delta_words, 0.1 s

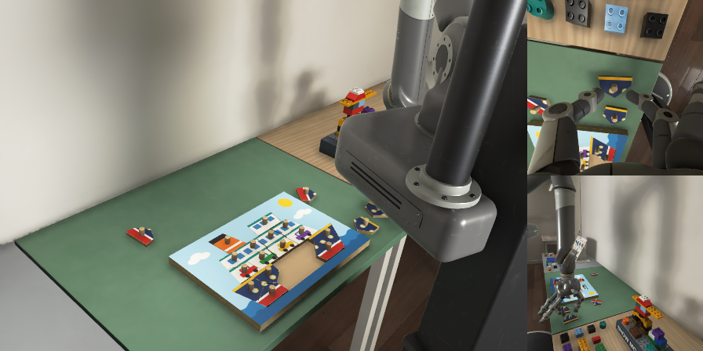R 369 725 1138, 0 100 0, 81 0 -58, 38, tips 0 -31 176, 30 125 157, 0 29 178, -30 124 157. Base. Camera 782, 4 52 85, 100 -9 0

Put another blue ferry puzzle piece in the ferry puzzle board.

R down 5 close 7t500505500i500499501m500495500r500500501 B500500500
